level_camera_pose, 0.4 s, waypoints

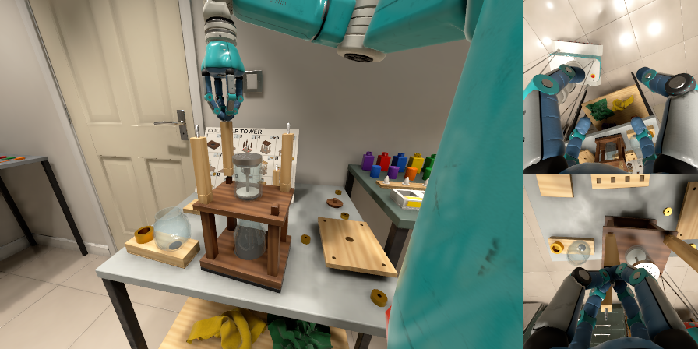R -78 8 400, -1 100 -2, 52 -1 -85, 0, tips 0 -4 121, 6 0 122, 0 8 122, -6 0 122. L -382 -43 -189, 0 100 0, -98 0 -18, 77, tips 0 45 123, 45 0 123, 0 -46 123, -46 0 123. Base. Head -50 20. Camera 335, 0 34 94, 100 0 0
R480502350499600498552499415000t500500500i500500500m500500500r500500500 L404489203500600500402500482077t500500500i500500500m500500500r500500500 B500500500 E500500

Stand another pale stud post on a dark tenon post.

R480505350499600498551499414000t500528474i462500457m500461458r539500456 L404489203500600500402500482078m500499500
